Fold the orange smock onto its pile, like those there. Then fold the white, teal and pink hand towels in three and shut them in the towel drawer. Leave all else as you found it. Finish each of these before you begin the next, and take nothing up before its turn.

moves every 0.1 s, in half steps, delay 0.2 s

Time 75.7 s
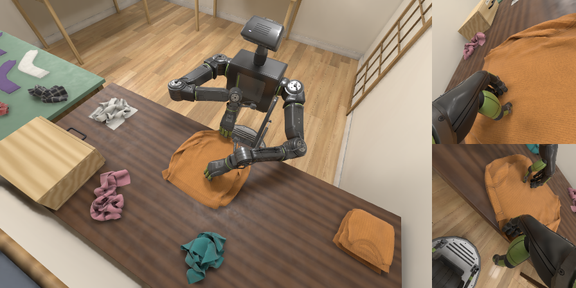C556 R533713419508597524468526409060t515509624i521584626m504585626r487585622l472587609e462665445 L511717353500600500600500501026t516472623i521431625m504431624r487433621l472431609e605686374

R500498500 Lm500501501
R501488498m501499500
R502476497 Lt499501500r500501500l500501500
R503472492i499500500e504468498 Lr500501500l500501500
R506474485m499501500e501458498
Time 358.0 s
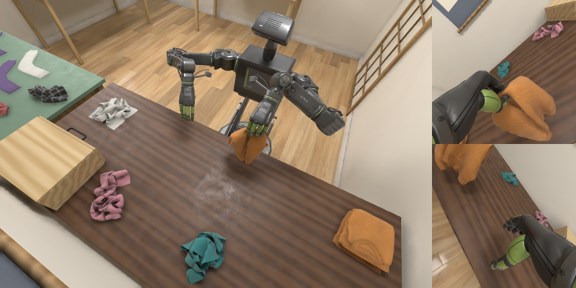C556 R479685427500600500501500400086t515497625i521597625m504597625r488598621l472597606e450665516 L547657374491599486554517582000t519455622i522440627m505447625r488452622l473450610e631649383

hold
hold
hold
hold
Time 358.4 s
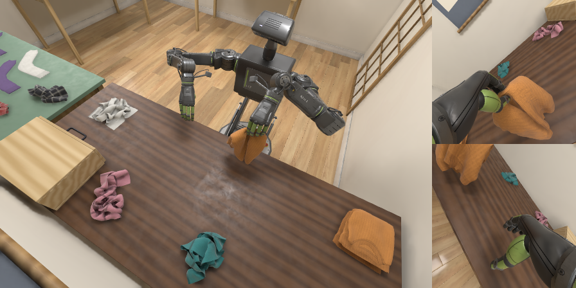C556 R479685427500600500501500400086t515497625i521597625m504597625r488598621l472597606e450665516 L547657374491599486554517582000t519455622i522440627m505447625r488452622l473450610e631649383

hold
hold
hold
hold
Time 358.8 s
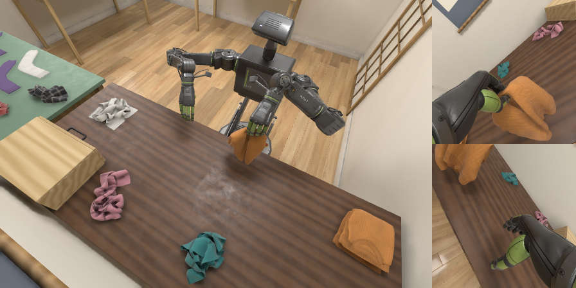C556 R479685427500600500501500400086t515497625i521597625m504597625r488598621l472597606e450665516 L547657374491599486554517582000t519455622i522440627m505447625r488452622l473450610e631649383

hold
hold
hold
hold
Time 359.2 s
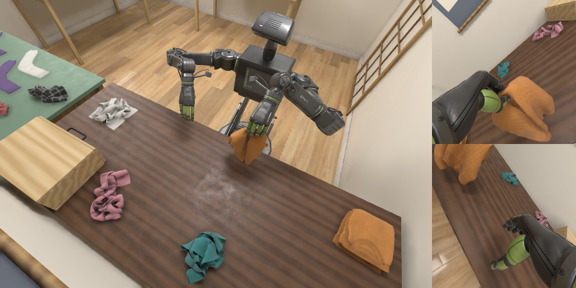C556 R479685427500600500501500400086t515497625i521597625m504597625r488598621l472597606e450665516 L547657374491599486554517582000t519455622i522440627m505447625r488452622l473450610e631649383

hold
hold
hold
hold
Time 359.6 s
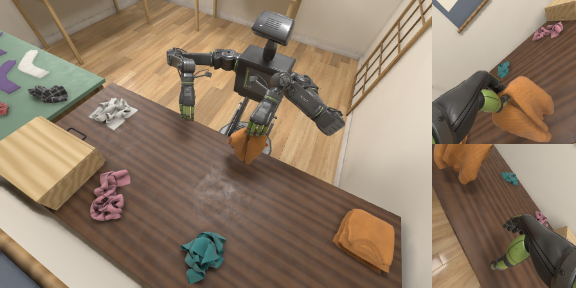C556 R479685427500600500501500400086t515497625i521597625m504597625r488598621l472597606e450665516 L547657374491599486554517582000t519455622i522440627m505447625r488452622l473450610e631649383

hold
hold
hold
hold
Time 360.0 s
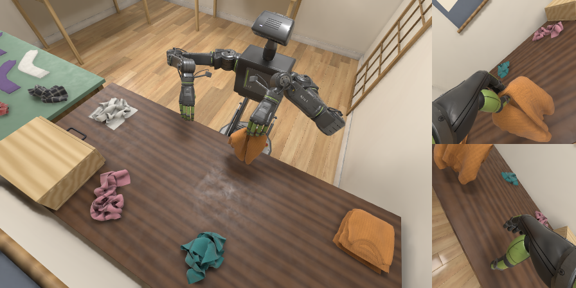C556 R479685427500600500501500400086t515497625i521597625m504597625r488598621l472597606e450665516 L547657374491599486554517582000t519455622i522440627m505447625r488452622l473450610e631649383

hold
hold
hold
hold
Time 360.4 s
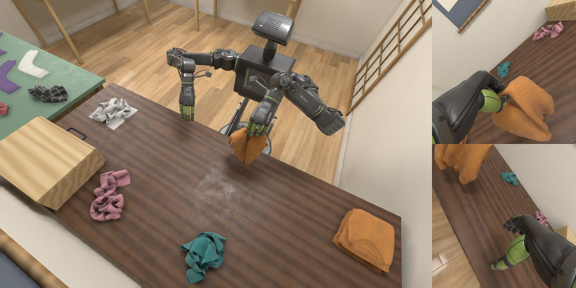C556 R479685427500600500501500400086t515497625i521597625m504597625r488598621l472597606e450665516 L547657374491599486554517582000t519455622i522440627m505447625r488452622l473450610e631649383

L478500482495498504500
L455502463494496505500
L444504455492496504500
L447504454491496506500t502466479
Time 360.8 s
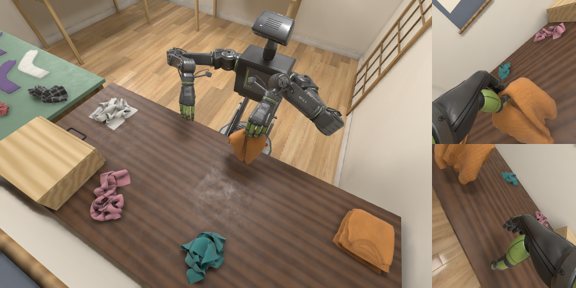C556 R479684427500600500501500400086t515497625i521597625m504597625r488598621l472597606e450665516 L544657371489598484553520582000t519455622i522440627m505447625r488452622l473450610e630649382

L447504457491494506500e464500502
L447502457490494507500m500512494
L447502457490496507500
L447506457491496506500
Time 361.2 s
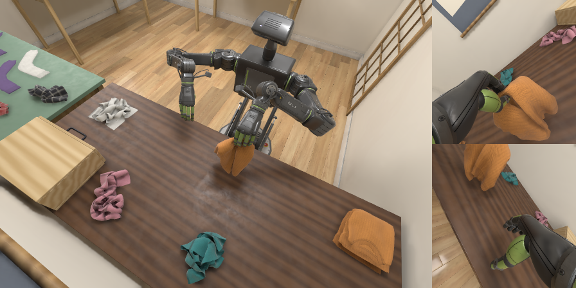C556 R479685427500600500501500400086t515497625i521597625m504597625r488598621l472597606e450665516 L530659360487596477549527583000t519455622i522440627m505447625r488452622l473450610e619650383

L451514458491498506500r500501500
L455518460490500507500
L456522461488500506500
L458524463488500506500
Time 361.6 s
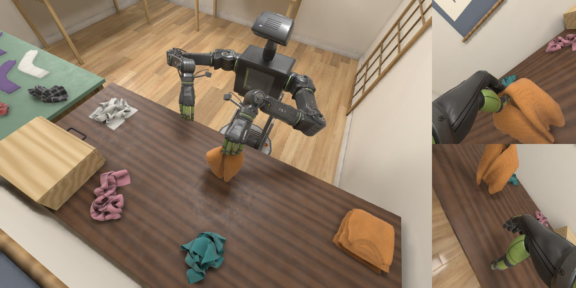C556 R479685427500600500501500400086t515497625i521597625m504597625r488598621l472597606e450665516 L519662350483594471546534582000t519455622i522440627m505447625r488452622l473450610e611652383

L463526466490500507500e478514504
L468526472490500507500
L479526485490500507500
L491530496490500507500
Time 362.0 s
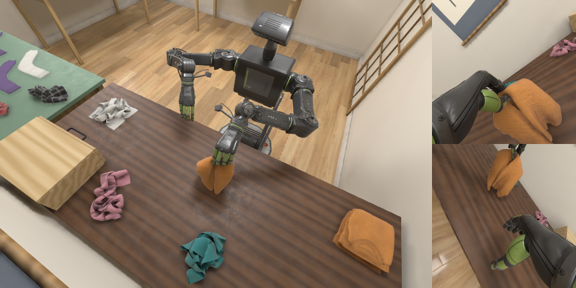C556 R479685427500600500501500400086t515497625i521597625m504597625r488598621l472597606e450665516 L510668342480591463544542579000t519455622i522440627m505447625r488453622l473450610e605656384

L502532504488500506500
L509534509488500506500
L511534515490500507500
L513536519490500507500
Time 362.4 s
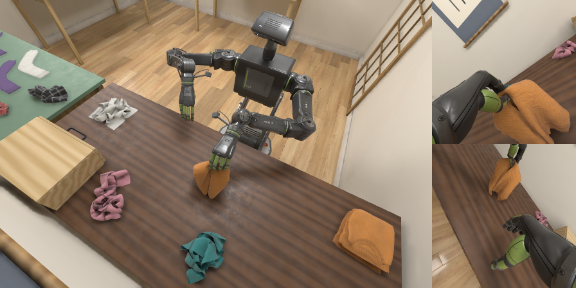C556 R479684427500600500501500400086t515497625i521597625m504597625r488598621l472597606e450665515 L509675342476587456542550576000t519455622i522440627m505447625r488453622l473450610e607662383

L514538525490500507500
L516536526489500505500
L517536527489500505500e518524498
L517536527490500507500
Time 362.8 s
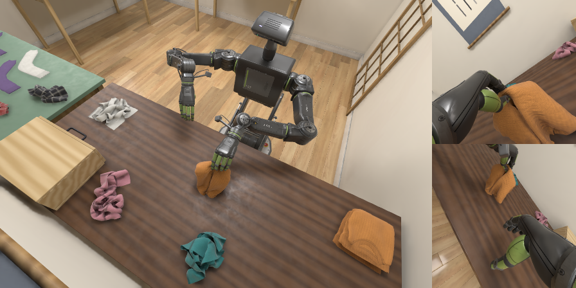C556 R479685427500600500501500400086t515497625i521597625m504597625r488598621l472597606e450665515 L511682345472582450540557572000t519454622i522440627m505447625r488453622l473450610e610667382

L517532527491500506500i497531486
L516530526492500504500
L517528524492500504500
L519528526492500504500
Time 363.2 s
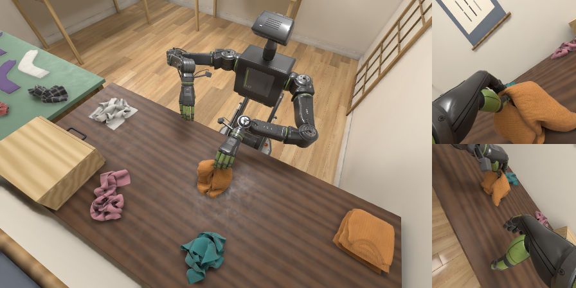C556 R479685427500600500501500400086t515497625i521597625m504597625r488598621l472597606e450665516 L514690351469577444538564567000t519454622i522440627m505447625r488453622l473450610e614673382

L517526527492500504500
L516526526492500504500
L517526527492500504500e510518503
L517526527491500506500e510518503
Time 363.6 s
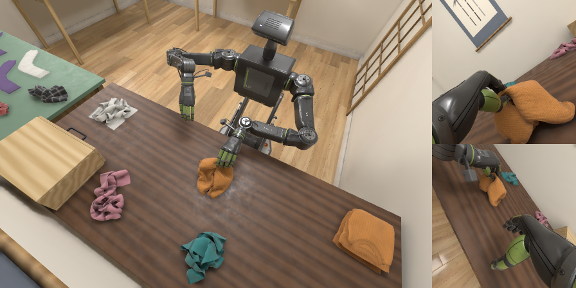C556 R479685427500600500501500400086t515497625i521597625m504597625r488598621l472597606e450665516 L517696356466572440535569563000t519454622i522439628m505448625r488453622l473450610e617679383

L519526528492500504500
L519528531494500505500
L519526531492500504500
L519528531492500504500
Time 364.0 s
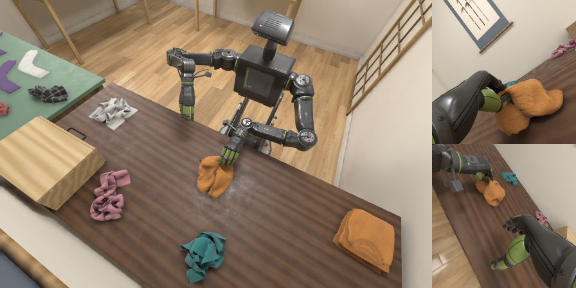C556 R479685427500600500501500400086t515497625i521597625m504597625r488598621l472597606e450665516 L520701362464567436533574559000t519454622i522439628m505447625r488453622l473450610e619683384

L519528531492500504500
L519526528492498504500l500501500e503520507
L512516518
L505504506499500502500
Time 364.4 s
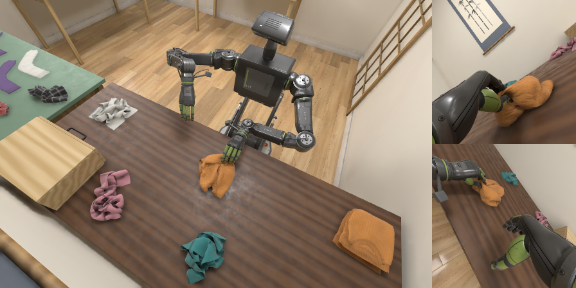C556 R479684427500600500501500400086t515497625i521597625m504597625r488598621l472597606e450665516 L524708369462561431530579554000t519454622i522439628m505448625r488453622l472450610e621690386

hold
hold
hold
hold
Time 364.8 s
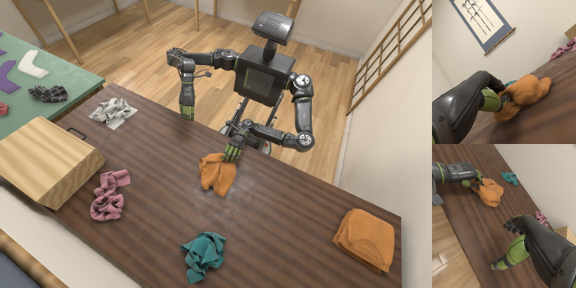C556 R479685427500600500501500400086t515497625i521597625m504597625r488598621l472597606e450665516 L525709370461561431529579553000t519454622i523439628m505448625r488453622l472451610e621691386

hold
hold
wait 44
R504490464500488500500
R505484425500476500500
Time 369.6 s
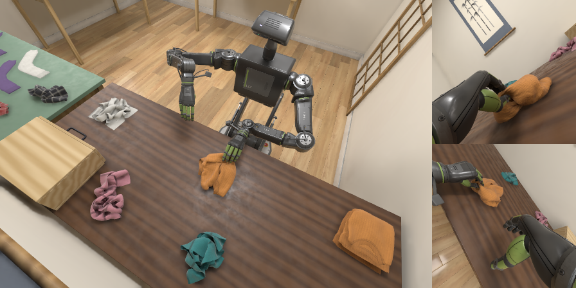C556 R479685427500600500501500400086t515497625i521597625m504597625r488598621l472597606e450665516 L525709370461561431530579553000t520454622i523439628m505449625r488453622l472451610e621691386

R506482406500472500500
R506482409500472500500
R507484411500472500500
R507486414499472502500
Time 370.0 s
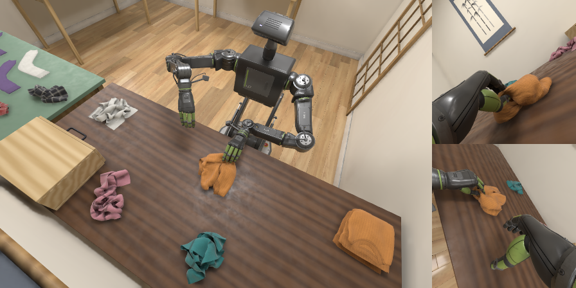C556 R479681409501600500520500402086t515497625i521597625m504597625r488598621l472597606e452665497 L525709370461561431529579553000t520453622i523439628m505449625r488453622l472451610e621691386

R508492417499474502500
R509498418499474502500
R510502421498474499500
R510504421498474499500
